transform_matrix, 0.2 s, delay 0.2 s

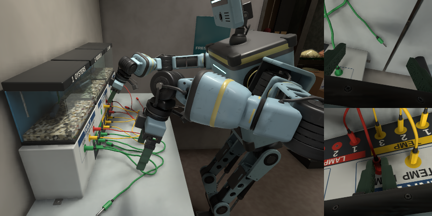R 670 -103 145, 48 -1 -88, 1 100 0, 12. L 494 406 199, 33 1 -94, -1 100 1, 110. Base. Camera 478 856 545, -8 -90 -42, -100 7 3
right matrix: -0.875 0.007 0.484 0.670 0.004 1.000 -0.007 -0.103 -0.484 -0.004 -0.875 0.145; gripper: 0.012
left matrix: -0.943 -0.011 0.333 0.494 -0.008 1.000 0.010 0.406 -0.333 0.007 -0.943 0.199; gripper: 0.110
base: 0.000 0.000 0.000

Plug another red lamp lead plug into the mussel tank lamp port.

right gripper: 0.026
left matrix: -0.943 -0.011 0.333 0.494 -0.008 1.000 0.010 0.406 -0.333 0.007 -0.943 0.198
